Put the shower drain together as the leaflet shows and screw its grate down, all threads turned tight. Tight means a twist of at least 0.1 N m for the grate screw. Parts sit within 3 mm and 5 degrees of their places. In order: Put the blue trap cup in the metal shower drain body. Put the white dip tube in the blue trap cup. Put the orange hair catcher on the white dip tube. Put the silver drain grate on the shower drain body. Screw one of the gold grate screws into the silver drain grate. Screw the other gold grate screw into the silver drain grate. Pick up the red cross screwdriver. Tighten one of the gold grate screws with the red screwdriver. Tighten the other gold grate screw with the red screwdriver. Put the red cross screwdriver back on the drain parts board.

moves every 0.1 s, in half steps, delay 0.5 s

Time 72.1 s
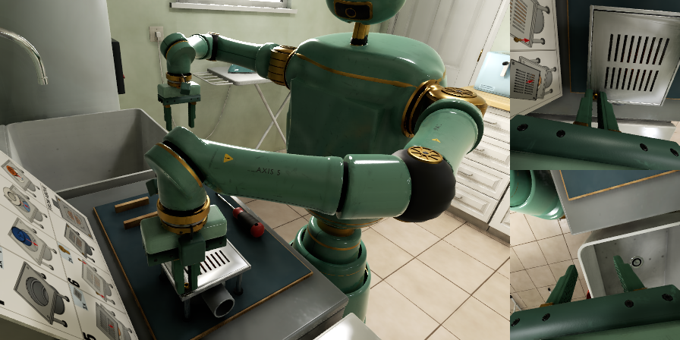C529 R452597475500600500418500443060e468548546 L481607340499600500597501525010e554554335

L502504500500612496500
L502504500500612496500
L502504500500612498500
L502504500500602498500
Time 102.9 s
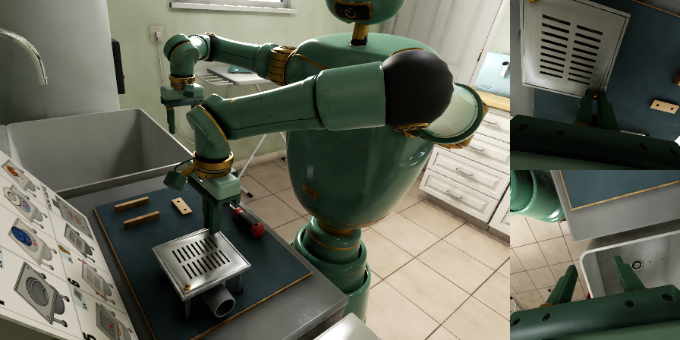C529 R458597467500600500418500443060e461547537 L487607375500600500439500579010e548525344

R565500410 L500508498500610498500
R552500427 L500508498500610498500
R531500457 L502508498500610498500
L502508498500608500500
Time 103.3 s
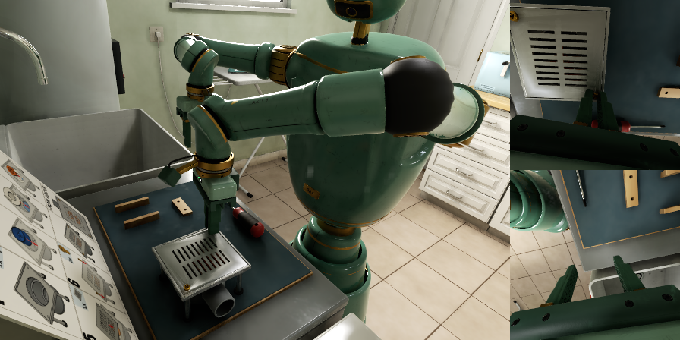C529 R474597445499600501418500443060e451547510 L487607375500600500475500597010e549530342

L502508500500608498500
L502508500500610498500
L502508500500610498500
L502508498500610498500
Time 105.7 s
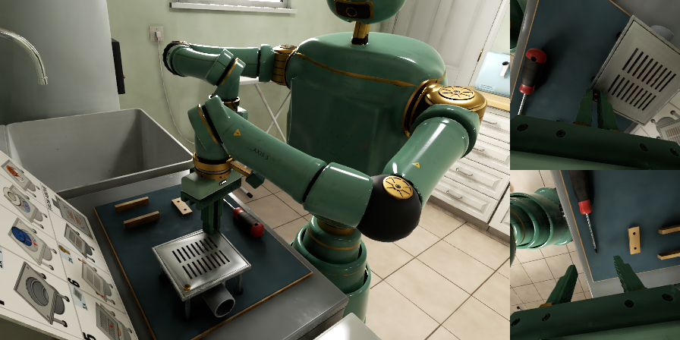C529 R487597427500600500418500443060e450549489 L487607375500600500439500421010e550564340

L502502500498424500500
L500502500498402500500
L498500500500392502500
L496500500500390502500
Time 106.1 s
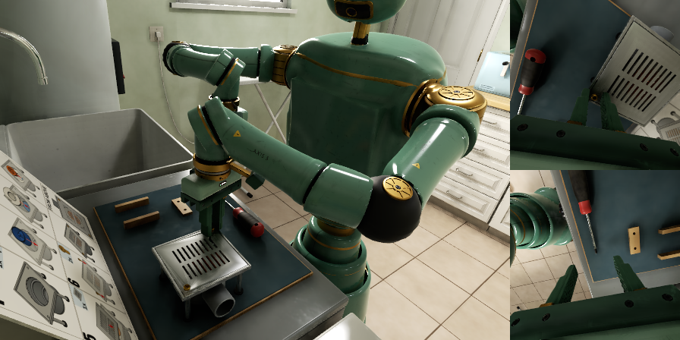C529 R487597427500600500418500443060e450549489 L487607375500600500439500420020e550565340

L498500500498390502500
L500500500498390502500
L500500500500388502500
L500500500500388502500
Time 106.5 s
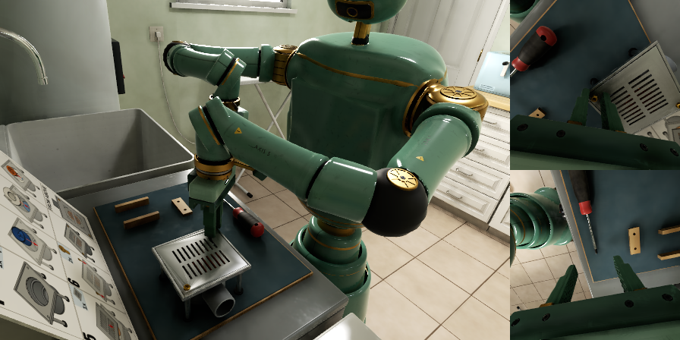C529 R487597427500600500418500442060e450549489 L488607375500600500492500400020e550559338

L500500500500388502500
L500500500500390502500
L498500500500390502500
L500500500500390500500
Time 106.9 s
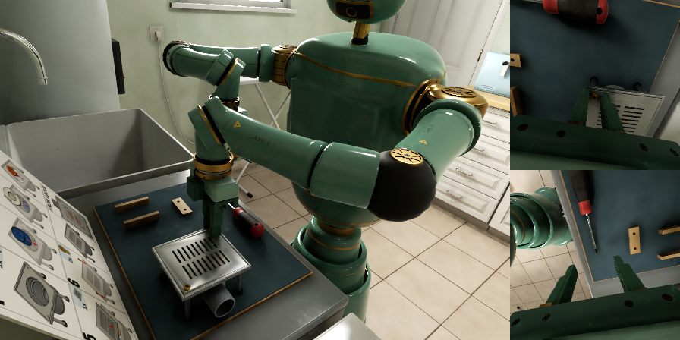C529 R487597427500600500418500443060e450549489 L487607375500600500568500427020e550551338

L500500500500390500500
L500498502500390502500
L500498502500390502500
L500498502500390502500
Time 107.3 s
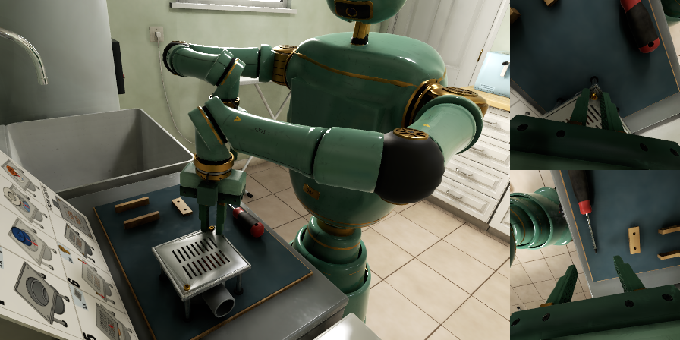C529 R487597427500600500418500443060e450549489 L487607375500600500600500502020e550544338

L500498500500388502500
L500498500500390502500e497458514
Re500492498 L500498502500390502500
L500498502500388502500
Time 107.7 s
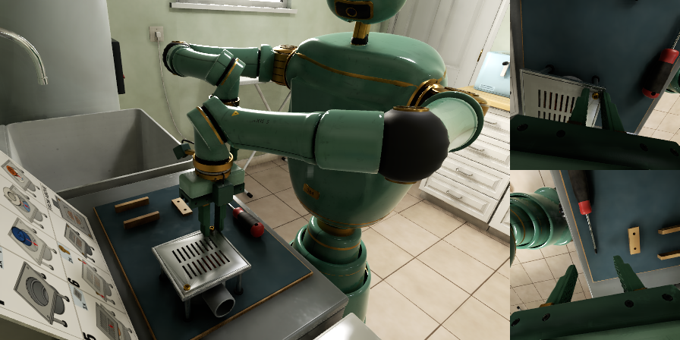C529 R487597427500600500418500443060e450549489 L487607375500600500566500575020e549537340

L502498502500390502500
L502498500500390502500
L500498500500390502500e499478512
L500500500502390502500e500492504
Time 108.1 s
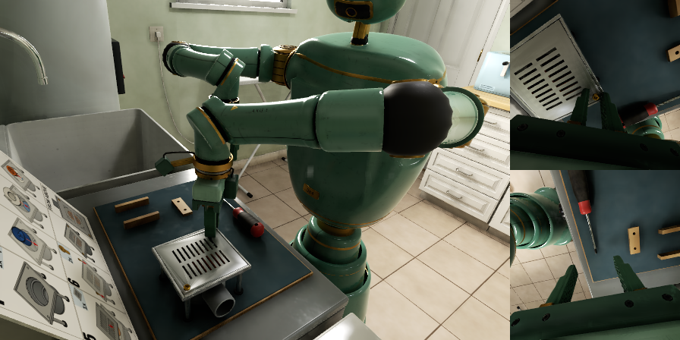C529 R487597427500600500418500443060e450548489 L487607375500600500489500599020e548529343

L500500502502390500500e499492506
L502500502500398500500
L500502502498410502500
L502500500500446500500
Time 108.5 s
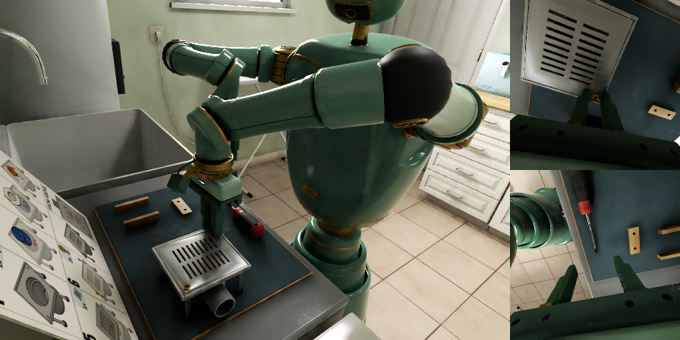C529 R487597427500600500418500443060e450548489 L487607375500600499419500558020e548522346

L502500500500482500480
L500500500
hold
hold
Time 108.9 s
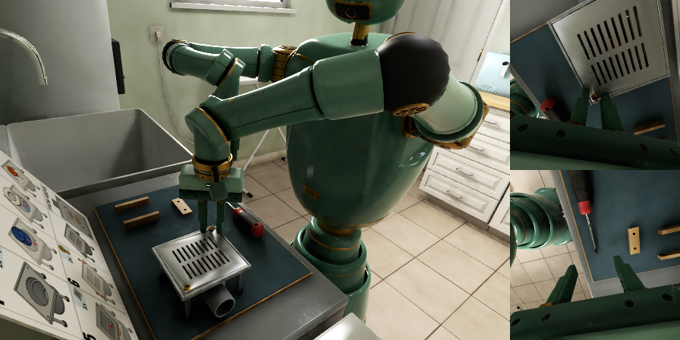C529 R487597427500600500418500443060e450548489 L487607375500600500401500484020e547519349

L502500500500508500500
L502500500500548500500
L502500500500590498500
L502500500500610498500
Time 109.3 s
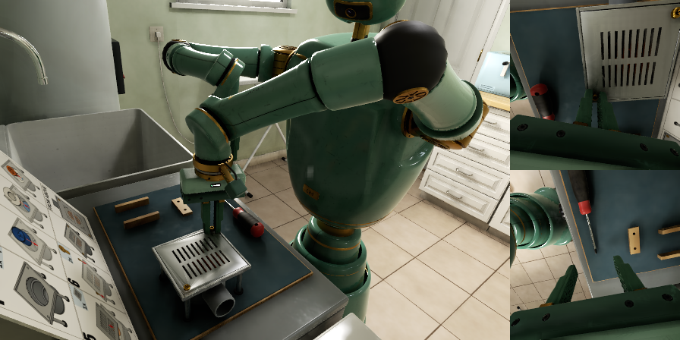C529 R487597427500600500418500443060e450548489 L487607375500600500405500468010e547518350

L502502500500618498500
L502502500500618498500
L502502500500616498500
L502502500500616498500
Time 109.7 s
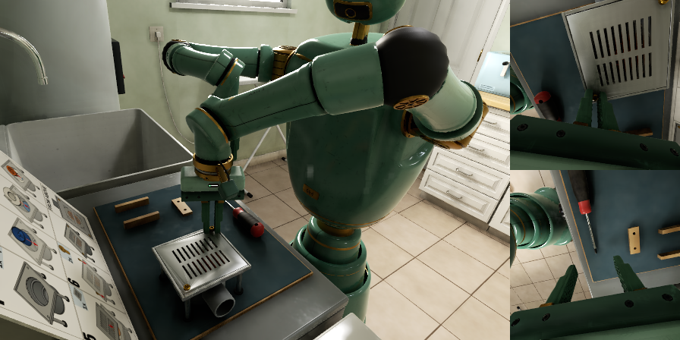C529 R487597427500600500418500443060e450548489 L487607375500600500400500502010e547521347

L502502500500618498500
L502502500500618498500
L502502500500618496500
L502502498500618496500
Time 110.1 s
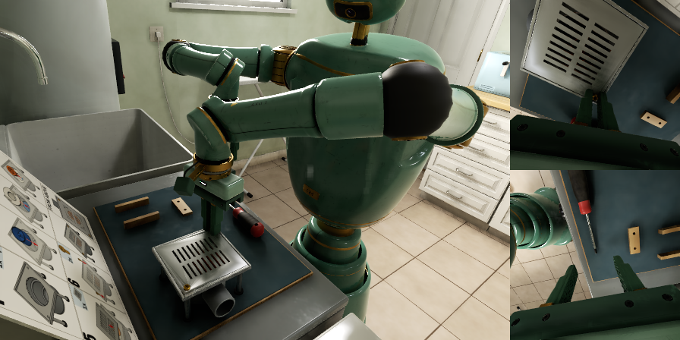C529 R487597427500600500418500443060e450548489 L487607375500600500437500578010e549530342

L502502498500618498500
L502502498500618500500
L502502498500618498500
L502502498498616498500
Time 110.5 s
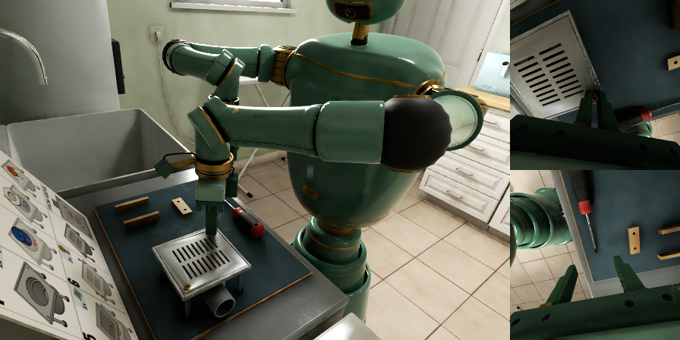C529 R487597427500600500418500443060e450548489 L487607375500600500520500598010e549538339

L500502498498616498500
L500502498500616498500
L500502498500618498500
L500502496500616500500
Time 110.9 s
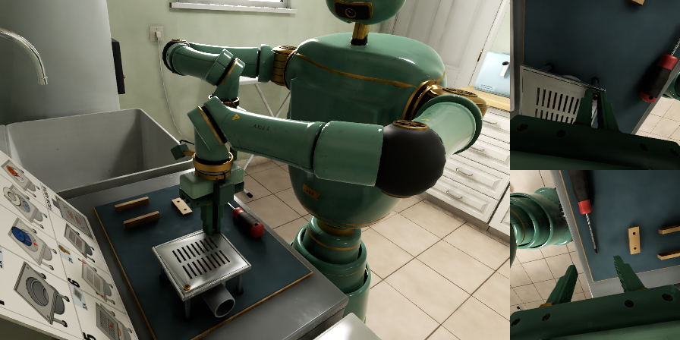C529 R487597427500600500418500443060e450548489 L487607375500600500589500546010e550546338

L500504498500618500500
L500504498500618498500
L500504498500616498500
L500504498500616498500
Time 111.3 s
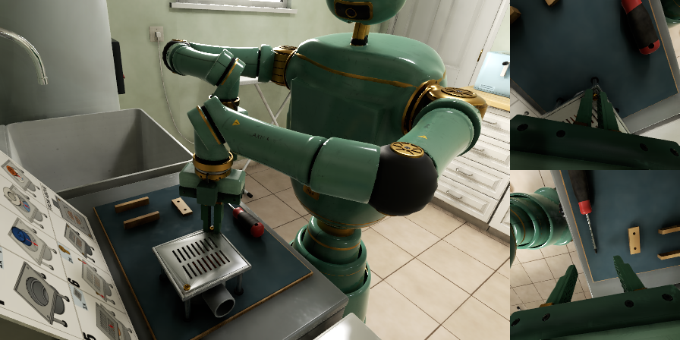C529 R487597427500600500418500443060e450548489 L487607375501600500592500462010e550554338

L500504498500618500500
L500504498500616500500
L500504498498606498500
L500504498498566498500
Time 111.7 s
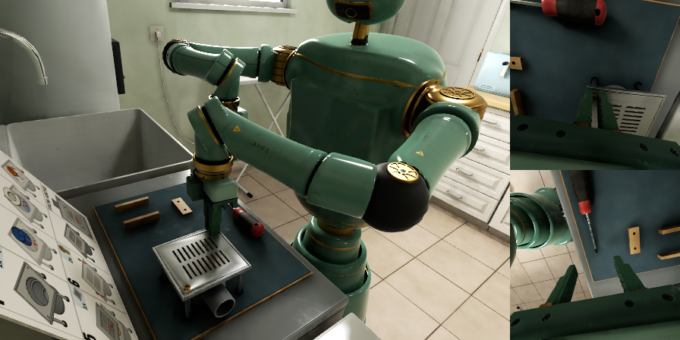C529 R487597427500600500418500443060e450548489 L487607375501600500530500405010e550561339

L500504498500524500500
hold
hold
L500504498498500500510
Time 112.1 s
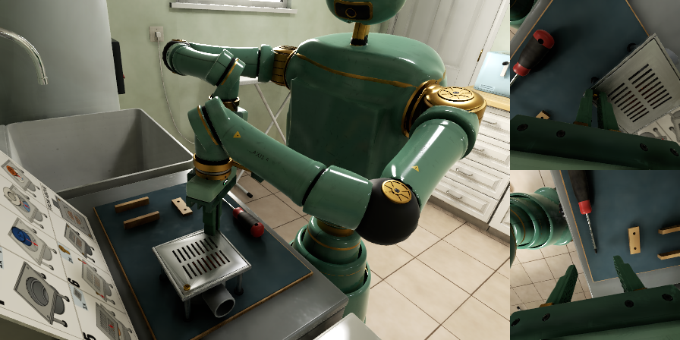C529 R487597427500600500418500443060e450548489 L487607375500600500448500414010e550567341

hold
hold
hold
L502504502500492500500
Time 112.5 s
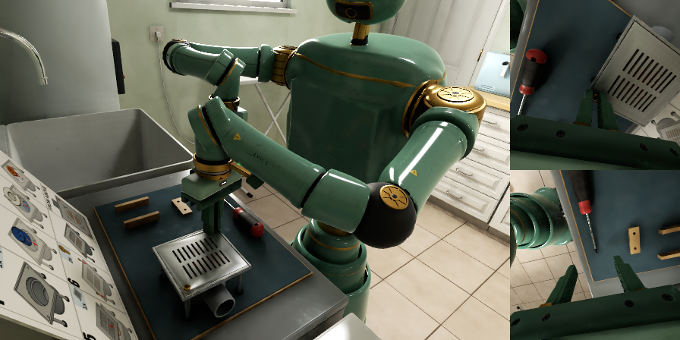C529 R487597427500600500418500443060e450548489 L487607375500600500439500421010e550568341

L502502502500460500500
L502502502500426500500
L500500500500402500500e500476494
L498500500500392502500
L498500500498388502500
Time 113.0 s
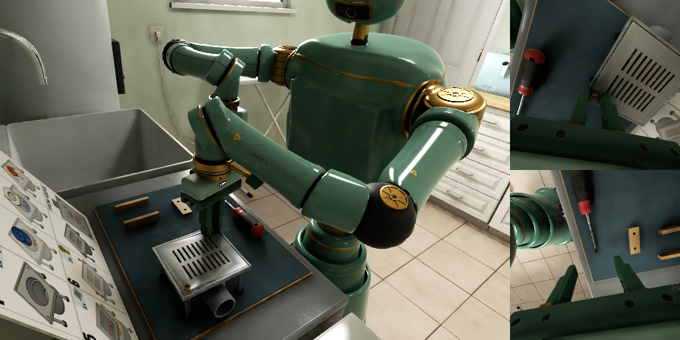C529 R487597427500600500418500443060e450548489 L487607375500600500439500420020e550568341

L500500500498388502500
L500500500500390502500
L500500502500390502500
L500500500500390502500
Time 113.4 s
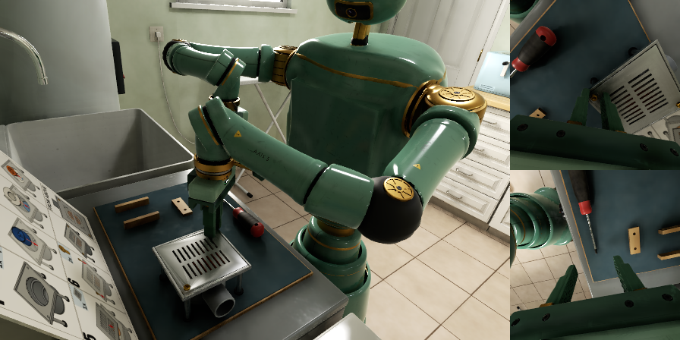C529 R487597427500600500418500443060e450548489 L487607375500600500492500400020e550563339

L498500500500390502500
L500498500498390502500
L500498500498390502500
L500498500500390502500
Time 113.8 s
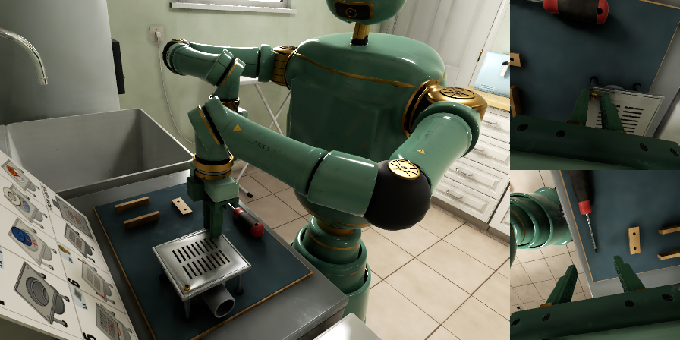C529 R487597427500600500418500443060e450548489 L488607375500600500569500427020e550555338

L500498500500388502500
L500498502500388502500
L500498502500390502500
L502498502500390502500
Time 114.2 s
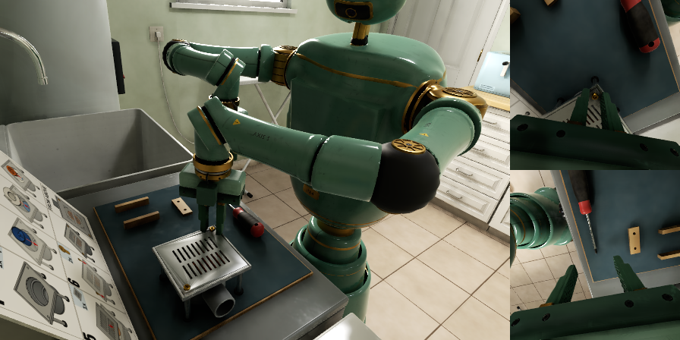C529 R487597427500600500418500443060e450548489 L487607375500600499600500502020e550548338

L502498500502390502500
L502498500502390502500
L500498500500390502500
L500498502500390500500
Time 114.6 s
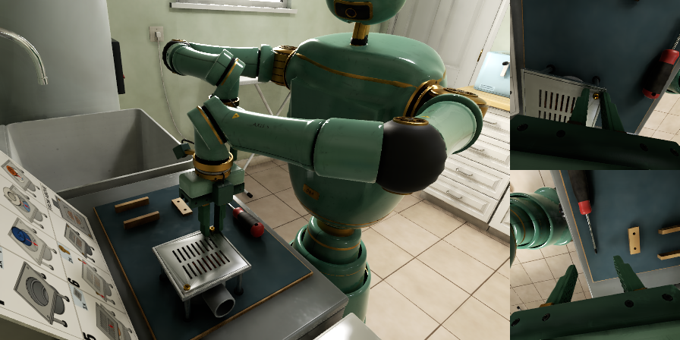C529 R487597427500600500418500443060e450548489 L487607375500600499565501576020e550541339

L500498502500390500500
L500498502500390502500
L502498502500390502500
L502500502500390502500
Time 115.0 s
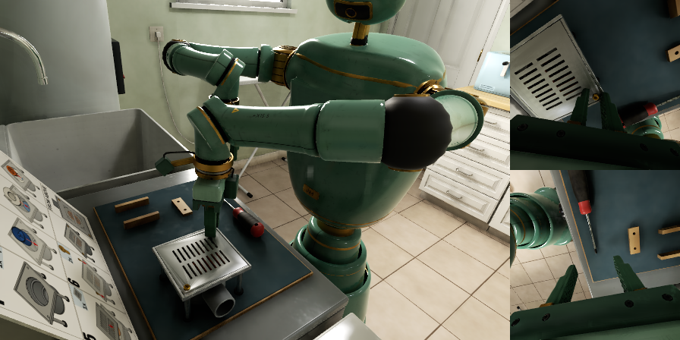C529 R487597427500600500418500443060e450548489 L487607375500600500488500599020e549533341

L500500500500392502500
L500502500500398502500
L502502500500410502500
L502500502500446500500
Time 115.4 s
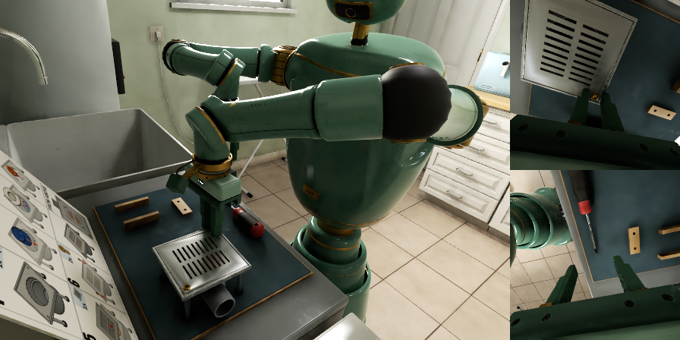C529 R487597427500600500418500443060e450548489 L487607375500600500419500559020e548526344

L500500502500480500480
hold
hold
hold
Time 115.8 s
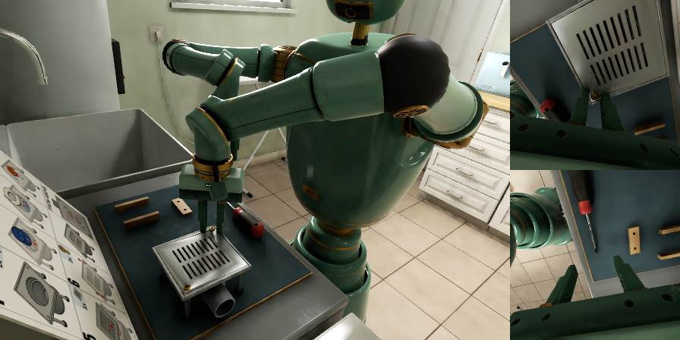C529 R487597427500600500418500443060e450548489 L487607375500600500401500484020e547519349

L500502500500510500500
L500502500500548500500e503512490
L500502500500590500500
L500502500500612498500
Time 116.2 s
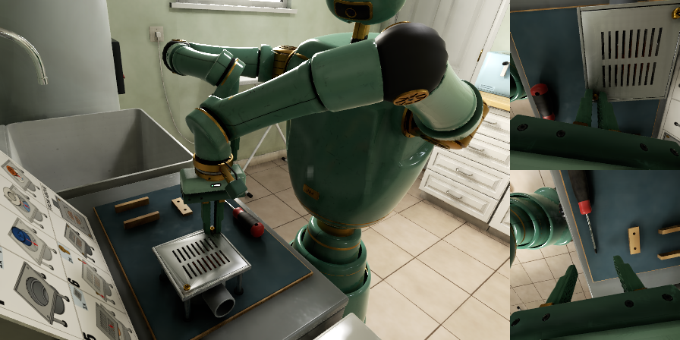C529 R487597427500600500418500442060e450548489 L487607375500600500405500468010e547518350

L500502500500618498500
L500502500500618498500
L500502500500618498500
L500502500502620498500
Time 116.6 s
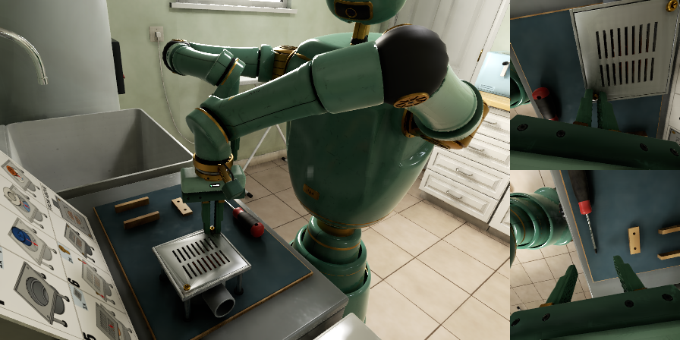C529 R487597427500600500418500443060e450548489 L487607375500600500400500491010e547521347

L500502500500620498500
L500502498500618500500
L500502498500618498500
L500502498500618498500
